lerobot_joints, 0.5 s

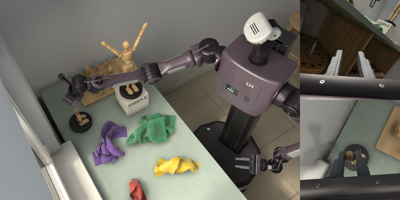R joints 65 34 -10 44 10 -91 -139, 657 -615 992, 14 -48 -86, -96 -29 0, 20. L joints -22 38 -65 66 56 66 -109, 192 149 633, 64 -76 12, -72 -54 43, 30. Torso joints 655. Base. Camera 1010 281 2207, -41 -40 -82, -68 73 -2
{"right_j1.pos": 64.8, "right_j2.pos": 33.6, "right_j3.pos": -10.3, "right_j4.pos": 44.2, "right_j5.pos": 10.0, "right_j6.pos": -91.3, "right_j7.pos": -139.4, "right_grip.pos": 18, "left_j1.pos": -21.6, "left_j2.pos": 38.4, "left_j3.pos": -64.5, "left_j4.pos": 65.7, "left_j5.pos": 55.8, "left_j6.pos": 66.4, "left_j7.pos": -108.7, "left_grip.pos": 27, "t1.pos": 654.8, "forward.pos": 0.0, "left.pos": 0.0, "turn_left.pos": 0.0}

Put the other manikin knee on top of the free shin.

{"right_j1.pos": 57.7, "right_j2.pos": 33.4, "right_j3.pos": -7.2, "right_j4.pos": 51.7, "right_j5.pos": 11.1, "right_j6.pos": -93.4, "right_j7.pos": -139.0, "right_grip.pos": 10, "left_j1.pos": -21.5, "left_j2.pos": 38.4, "left_j3.pos": -64.5, "left_j4.pos": 65.7, "left_j5.pos": 55.8, "left_j6.pos": 66.4, "left_j7.pos": -108.7, "left_grip.pos": 27, "t1.pos": 654.8, "forward.pos": -0.2, "left.pos": -0.1, "turn_left.pos": 0.0}
